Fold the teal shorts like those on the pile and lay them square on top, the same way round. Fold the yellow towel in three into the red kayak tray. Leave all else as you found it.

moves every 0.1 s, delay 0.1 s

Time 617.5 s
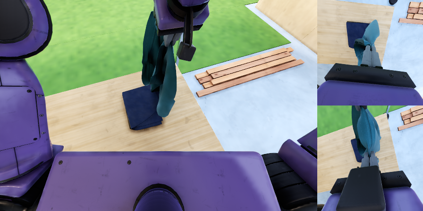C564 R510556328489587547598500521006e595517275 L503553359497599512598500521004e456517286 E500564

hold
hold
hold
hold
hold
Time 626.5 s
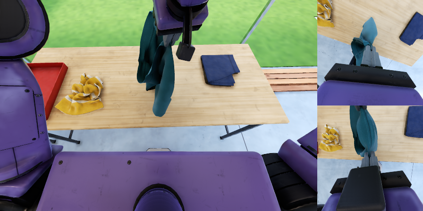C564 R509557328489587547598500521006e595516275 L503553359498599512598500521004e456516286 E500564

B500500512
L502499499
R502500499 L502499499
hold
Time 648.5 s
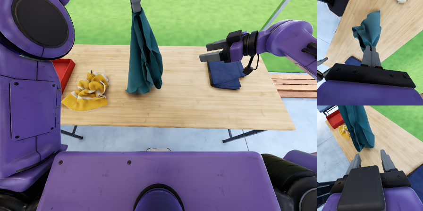C564 R547582346431557544553500585060e633563253 L484557370500600500456500590004e455524294 E500564

R494503499500506499500
R487505497500509499497
R481507495500511500496
R474509493500511500500
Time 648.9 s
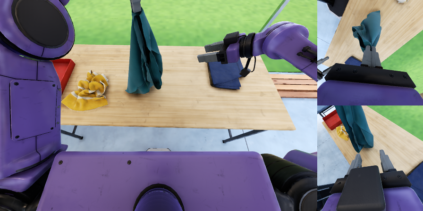C564 R544584345435558549560500580053e633563254 L484557370500600500456500590004e455524294 E500564

R469510492500511500500
R464512491500511500500e493494520
R460513490500511500496
R458514490500512500500
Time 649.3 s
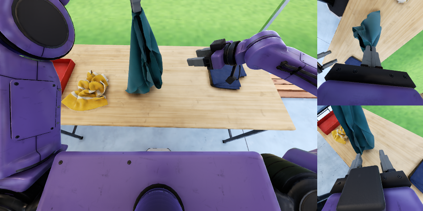C564 R536587343441558555568500573049e632561257 L484557370500600500456500590004e455524294 E500564

R457515490500512500500
R457514491500512500500
R458514492500512500496
R461512494500511500500
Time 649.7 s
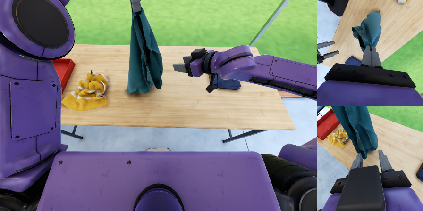C564 R522592341448559562577500564045e627557268 L484557370500600500456500590004e455524294 E500564

R464511496500511500497e467490543
R468510499502511501500
R469508501504511503500
R470507502507511504500
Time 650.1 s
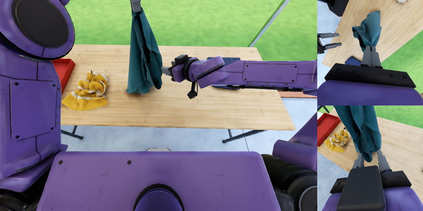C564 R511595340456558568584499555042e618553281 L484557370500600500456500590004e455524294 E500564

R470506503508511504495
R469507502508511504500
R470506503508511504500
R471506502508511504500
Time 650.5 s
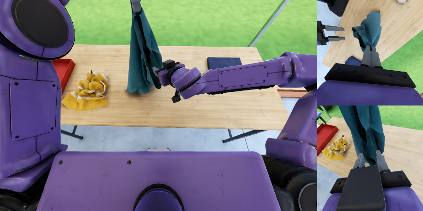C564 R502598341463551577590499544037e606553293 L484557370500600500456500590004e455524294 E500564

R473505502508510504495
R477504502508510503500
R481503502509510503500
R486502501509511503500
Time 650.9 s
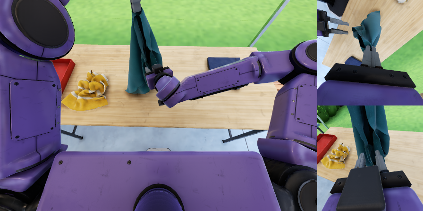C564 R494599342470543585594499533032e593555301 L484557370500600500456500590004e455524294 E500564

R490500501508510504500
R494500500506507503500
R497499500503504502497
hold
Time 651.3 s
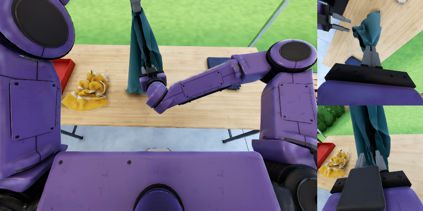C564 R491600343478535591597500524032e583558306 L484557370500600500456500590004e455524294 E500564

hold
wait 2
R500500500
hold
hold
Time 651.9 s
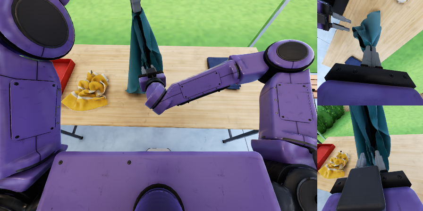C564 R490600343478535591597500523029e582558306 L484557370500600500456500590004e455524294 E500564

R500500502
R500501505
R498503510
R497505514
R496507517
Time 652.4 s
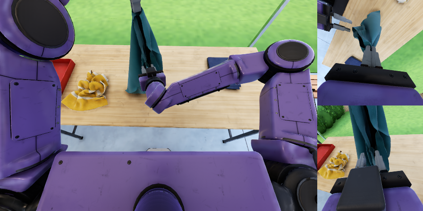C564 R490600345478534591597500523029e582558306 L484557370500600500456500590004e455524294 E500564

R496507519e497505501
R496507519501500500500e497506501
R496506518e497506502 Le499502502
R497505515
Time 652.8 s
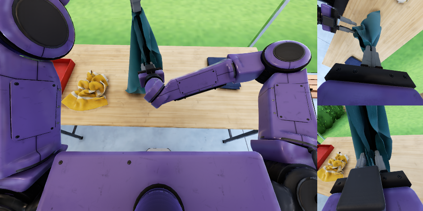C564 R489602350479535591597500523029e581559306 L484557370500600500456500590004e455524294 E500564

R498503511
R499502506
hold
hold
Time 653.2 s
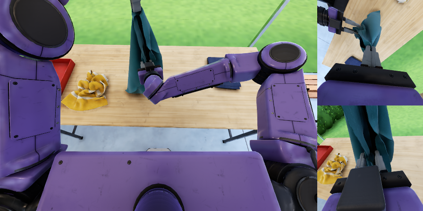C564 R488603354479534592597500523029e580560307 L484557370500600500456500590004e455524294 E500564

R500500500500501500491
hold
hold
R500500500500500500500
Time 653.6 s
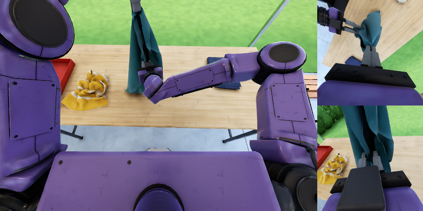C564 R488603355479534592598500522020e580560307 L484557370500600500456500590004e455524294 E500564

hold
R500499500500500500490
hold
R500499499
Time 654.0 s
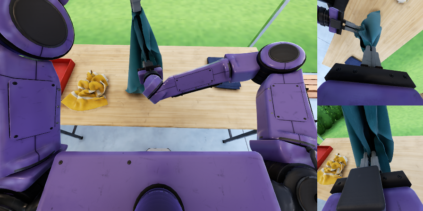C564 R488603355479534592597500522010e580560307 L484557370500600500456500590004e455524294 E500564

hold
R500500499
hold
hold
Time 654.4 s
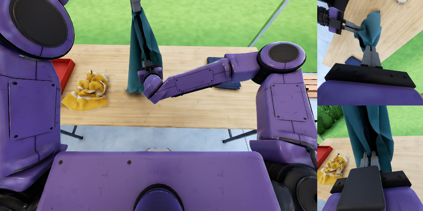C564 R488603354479534592598500522010e580560307 L484557370500600500456500590004e455524294 E500564

hold
hold
hold
hold
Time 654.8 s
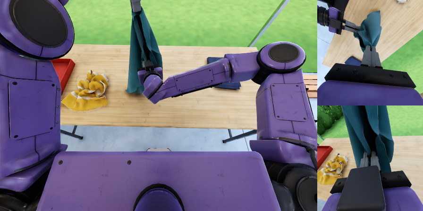C564 R488603355479534592598500522010e580560307 L484557370500600500456500590004e455524294 E500564

hold
hold
hold
hold
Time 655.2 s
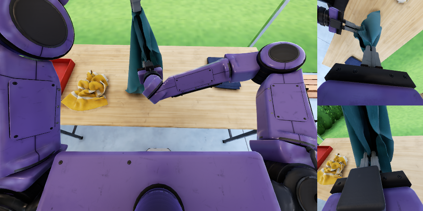C564 R488603355479534592598500522010e580560307 L484557370500600500456500590004e455524294 E500564

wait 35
R500500500500500500495
R500500500500500500495
hold
hold
hold
R500499499
R500499499500500500490
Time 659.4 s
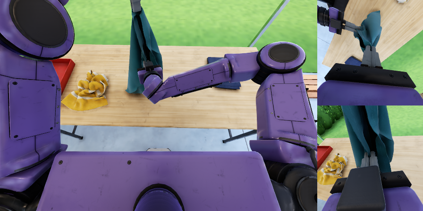C564 R488603355479534592598500522006e580560307 L484557370500600500456500590004e455524294 E500564

hold
hold
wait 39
R501499499495499499500
R502498498491498497500
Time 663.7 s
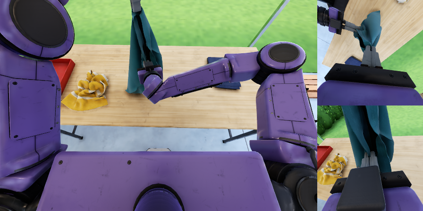C564 R488603354479534592598500522006e580560307 L484557370500600500456500590004e455524294 E500564

R504494497487497496500
R506490495485497495500
R508485494484497495500
R510480493484497495500
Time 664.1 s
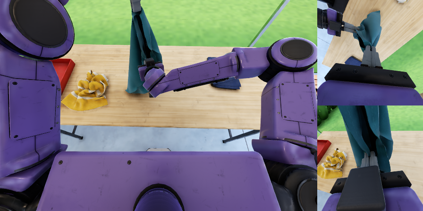C564 R490602354478547586597499525006e582556306 L484557370500600500456500590004e455524294 E500564

R512477493484497495500
R513474492485497496500
R514472492485497496500
R515470492485497496500e516483488 L500500499500500500510
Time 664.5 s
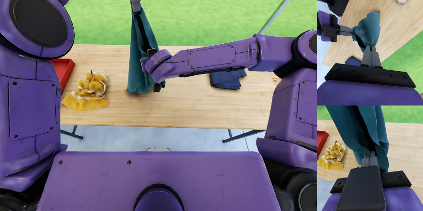C564 R493595352479561576596499528006e587550302 L484557370500600500456500590004e455524294 E500564

R516469491484496495500e514486489
R516468491484496495500 L499500499500500500515
R515469491484496495500
R515469491485496495500 L498500500500500500513
